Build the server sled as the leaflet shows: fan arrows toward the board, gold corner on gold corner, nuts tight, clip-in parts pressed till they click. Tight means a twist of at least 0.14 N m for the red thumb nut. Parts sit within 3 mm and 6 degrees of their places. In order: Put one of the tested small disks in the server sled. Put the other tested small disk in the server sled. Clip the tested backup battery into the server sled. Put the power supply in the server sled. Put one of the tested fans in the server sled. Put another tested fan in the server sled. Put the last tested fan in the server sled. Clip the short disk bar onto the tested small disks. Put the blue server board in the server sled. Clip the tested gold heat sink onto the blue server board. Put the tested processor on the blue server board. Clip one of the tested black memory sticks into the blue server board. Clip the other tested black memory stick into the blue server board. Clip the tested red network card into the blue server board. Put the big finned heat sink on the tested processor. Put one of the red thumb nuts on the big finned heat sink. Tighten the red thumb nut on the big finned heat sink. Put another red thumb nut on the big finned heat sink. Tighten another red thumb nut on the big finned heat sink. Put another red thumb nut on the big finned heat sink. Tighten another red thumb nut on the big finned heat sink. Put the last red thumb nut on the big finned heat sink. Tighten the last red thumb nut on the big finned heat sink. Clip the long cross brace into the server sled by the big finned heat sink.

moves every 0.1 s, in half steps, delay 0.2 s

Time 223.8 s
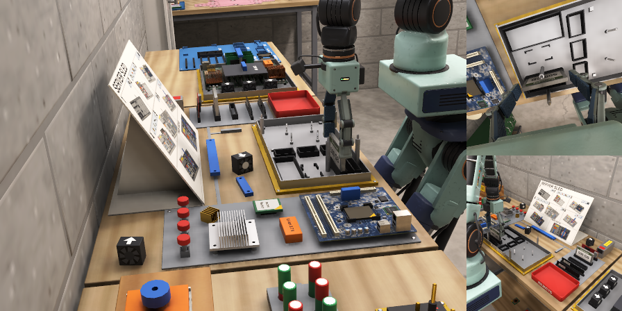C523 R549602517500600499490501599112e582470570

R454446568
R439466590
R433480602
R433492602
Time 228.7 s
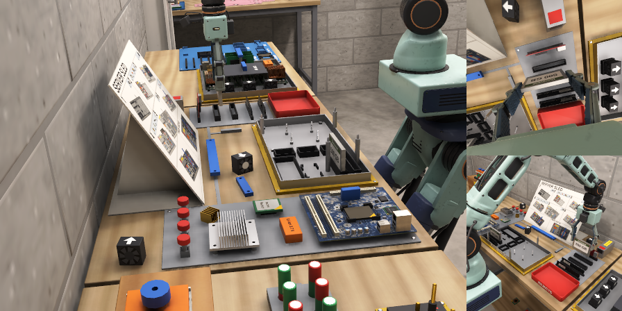C523 R484591614499600500489500599099e560480608

R575480402
R576484399
R576488399
R576490399
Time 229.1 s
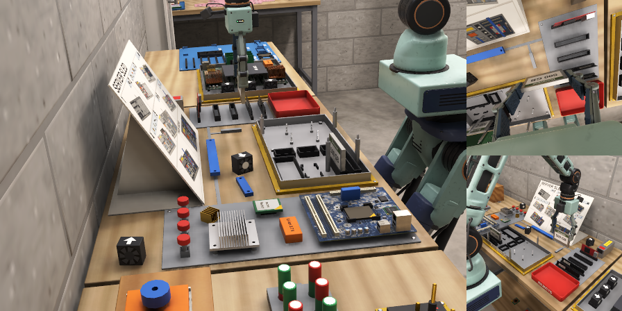C523 R501585593499600500489500599099e575469599

R576490399
R577490396
R577488396
R575486397
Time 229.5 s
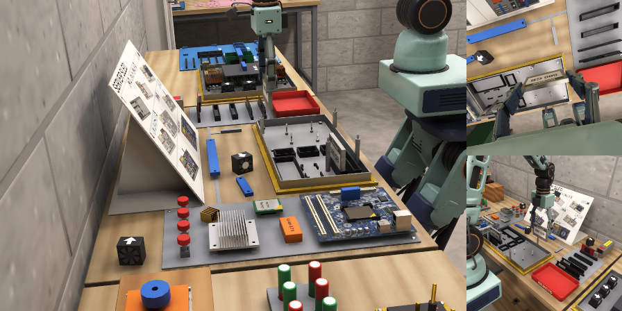C523 R517582571499600500489500599099e587464593

R575482397
R574482400
R573486398
R575494397
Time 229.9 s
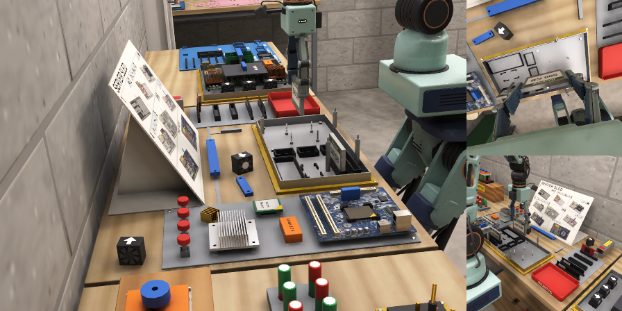C523 R534579548499600500489499599099e596462589

R575506397
R569522404497500499500
R553554426
R533580455
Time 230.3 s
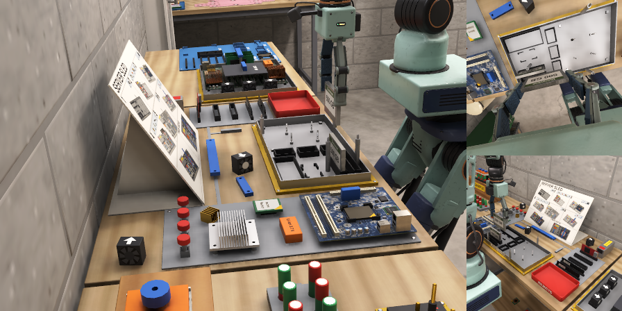C523 R551579526500600501489499599099e598462585

R514580478
R502560495e462516478
R501534502
R499510503
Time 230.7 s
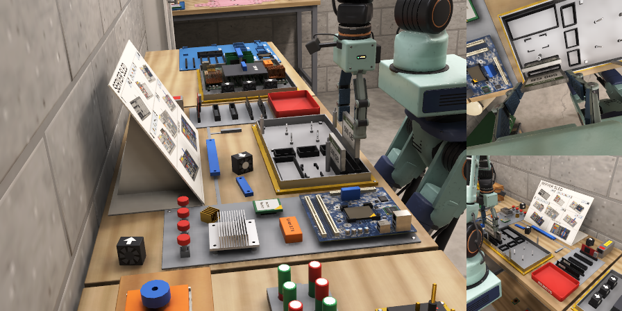C523 R557593518500600500490500599099e591466576

hold
hold
R500500500
R500504500
